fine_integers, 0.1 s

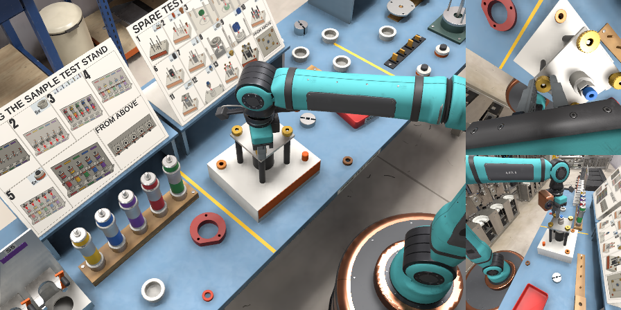R 525 123 204, 0 0 -100, 59 -81 0, 24. Camera 134 782 1216, 35 -49 -80, -86 -50 -7
52451,12308,20376,29825,9802,58,2418

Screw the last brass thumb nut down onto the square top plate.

52496,12289,20383,29862,9687,29,17
